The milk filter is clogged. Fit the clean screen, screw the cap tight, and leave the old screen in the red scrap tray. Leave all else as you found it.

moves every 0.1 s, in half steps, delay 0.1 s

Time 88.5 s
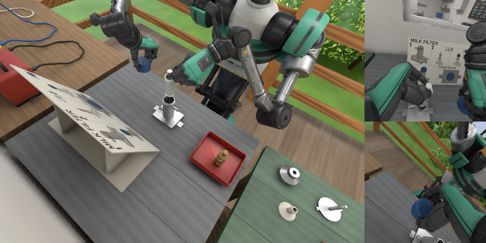C557 R474611387500600500546500589047t515514625i524577625m506576625r490543556l478542551e470555444 L501595358434568531543500591003t515467624i516443625m507455563r490457556l478458551e599624344

L502522502499500504500
L504538501498500509500
L504540501498500509500
L502538502
L500538502500500502500
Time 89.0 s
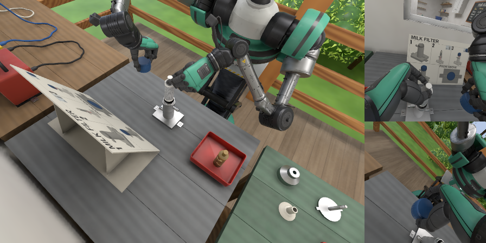C557 R474611387500600500546500589047t515514625i524577625m506576625r490543556l478542551e470555444 L501602358431566530542503591003t515467624i516443626m507455563r490457556l478458551e604630346

L500542500
L500554500
L502566502
L502564502e537520514
L500554502
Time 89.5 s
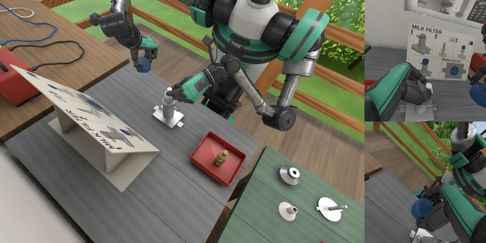C557 R474611387500600500546500589047t515514625i524577625m506576625r490543556l478542551e470555444 L501617358431565530542503590003t515467624i516443626m507455563r490457556l478458551e613636350

L500542500
L500530500t501495498i501505498
Lt500499500i500502500
L502504500t500501500i500499500
Li500499500
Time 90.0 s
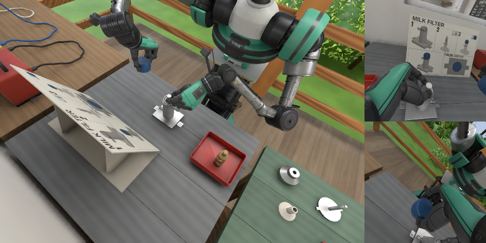C557 R474611387500600500546500589047t515514625i524577625m506576625r490543556l478542551e470555444 L501625358430565530542503591004t516468624i516442626m507455563r490457556l478458551e618639352

Rt502528494i498486498 Lt499502500i500498500
Lt499503500i500498500
Lt498508500i499492499m500500502r500501502l500501501
Rm500487496 Lt498513500i499487499r500503503l500501504
Lt497513500i499488499m500501507r500503504l500501503
Lt497514501i499489501m500500506r500501506l501501505
